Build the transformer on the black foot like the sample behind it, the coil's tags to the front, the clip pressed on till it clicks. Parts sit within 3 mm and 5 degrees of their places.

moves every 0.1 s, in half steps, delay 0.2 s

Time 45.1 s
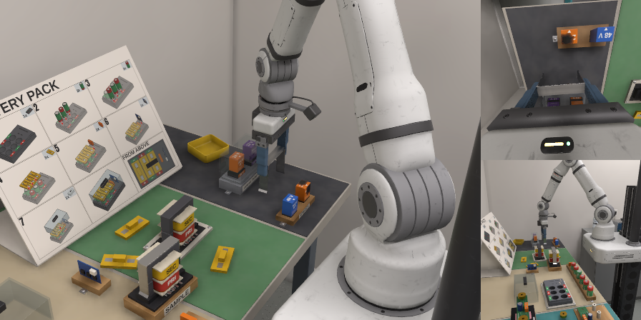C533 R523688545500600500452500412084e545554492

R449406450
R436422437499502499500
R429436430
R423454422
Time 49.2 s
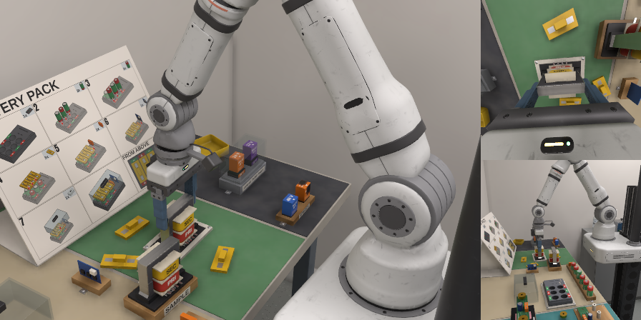C533 R476692499500600501450501414084e518555472

R501490499
R501488499
hold
hold
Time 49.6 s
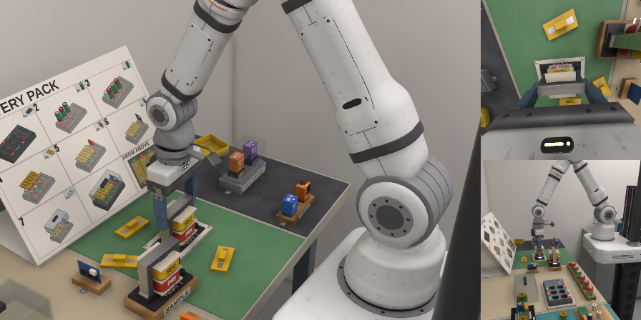C533 R476692499500600501450501414084e519555472

hold
R500496500
R500500500
R500502500
R500500500499500501522
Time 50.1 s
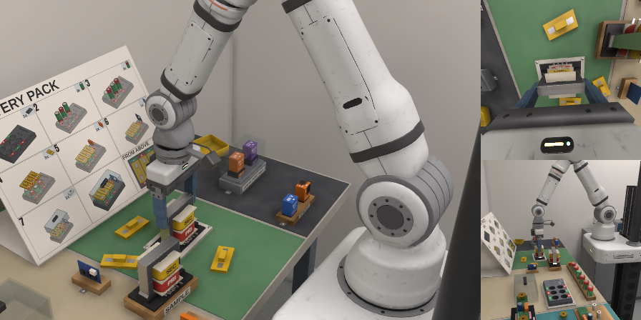C533 R476692499501600501450501414084e519555472

hold
hold
hold
R501500499
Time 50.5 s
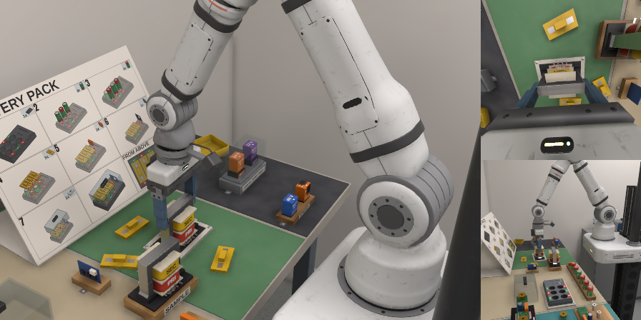C533 R476692499500600500450500414092e519555472

R501502499
R501498499
R500482500
R500460500
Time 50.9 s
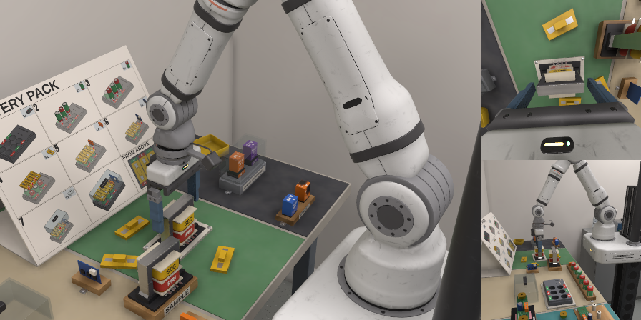C533 R476692499500600500450500414106e519555472

R500436500
R501420499
R500414500
R500420500
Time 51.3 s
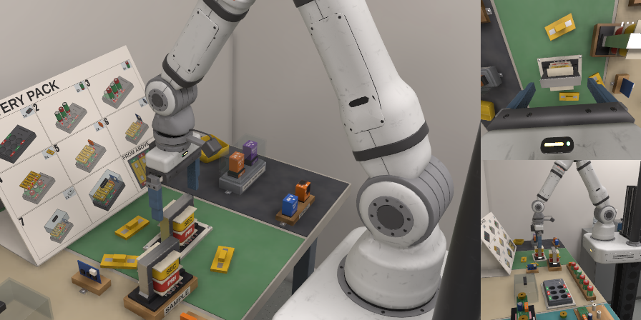C533 R476681499500600500450500414106e526550467

R500438500
R500460500
R500482500
R500494500
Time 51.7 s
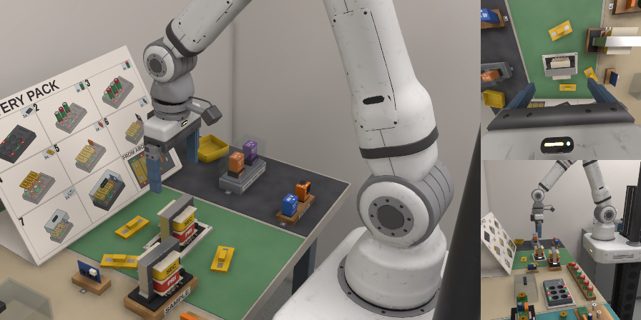C533 R476668498500600500450500414106e534546462

hold
hold
hold
hold
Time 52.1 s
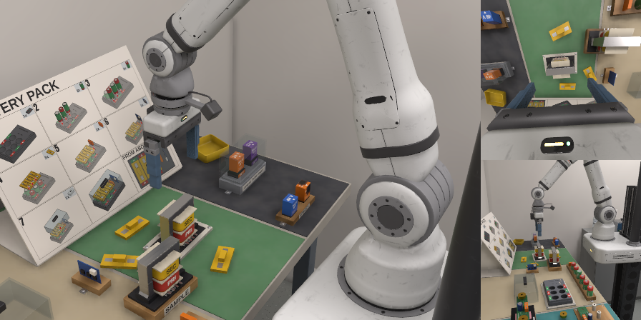C533 R476667498500600500450500414106e534545462

hold
hold
hold
hold
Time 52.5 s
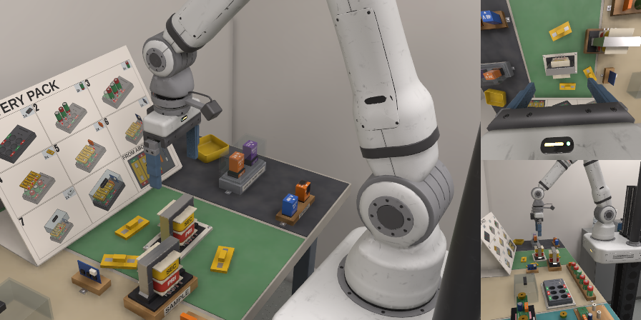C533 R476667498500600500450500414106e534545462

done
